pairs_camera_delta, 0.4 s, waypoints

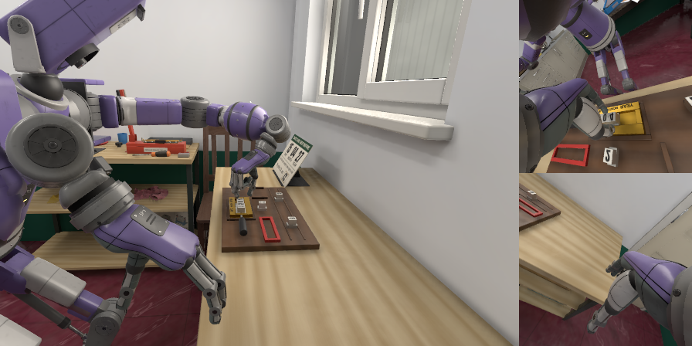R -115 165 359, -4 96 28, 100 3 7, 96, tips 15 -12 123, 21 106 124, 4 106 125, -13 107 122. L -49 61 849, -4 96 28, 86 -10 49, 14, tips 15 -26 124, 15 -68 125, 6 -43 72, -10 -40 66. Camera 372, 4 -96 -28

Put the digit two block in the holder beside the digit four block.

R: position x=+0 y=+0 z=+0 rotation rx=+0.0 ry=+0.0 rz=-0.2 | L: position x=+15 y=+0 z=+0 rotation rx=+1.6 ry=-39.5 rz=-11.9 grip=+1 thumb thumb_x=+0 thumb_y=+0 thumb_z=+0 index index_x=+0 index_y=+0 index_z=+0 middle middle_x=+0 middle_y=+0 middle_z=+2 ring ring_x=+0 ring_y=+0 ring_z=+0
